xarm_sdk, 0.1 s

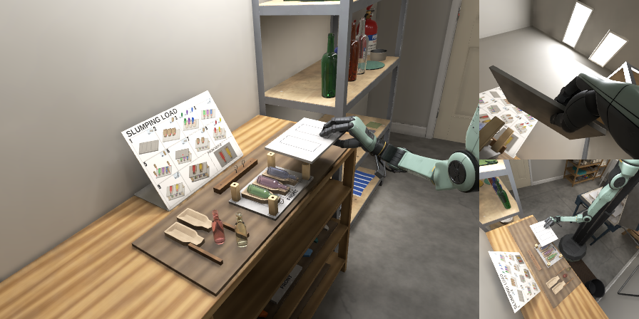R 532 -253 154, 98 10 -16, 15 9 98, 4, tips 20 39 149, 31 62 149, 8 62 148, -14 55 72. Base. Camera 219 786 697, 47 -73 -50, -86 -49 -10
arm.set_servo_cartesian([531.9, -253.3, 154.3, 99.4, 4.3, 96.3])
arm.set_gripper_position(31)
arm.move_thumb(20.3, 38.9, 149.1)
arm.move_index(30.5, 62.4, 148.9)
arm.move_middle(8.1, 61.9, 147.6)
arm.move_ring(-14.1, 54.7, 71.8)
base.move(0.0, 0.0, 0.0)

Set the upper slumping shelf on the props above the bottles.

arm.set_servo_cartesian([549.8, -210.7, 157.3, 98.7, 3.9, 97.2])
arm.set_gripper_position(0)
arm.move_thumb(22.4, 78.8, 131.1)
arm.move_index(27.2, 50.0, 143.0)
arm.move_middle(7.6, 57.6, 145.5)
arm.move_ring(-14.0, 53.4, 70.2)
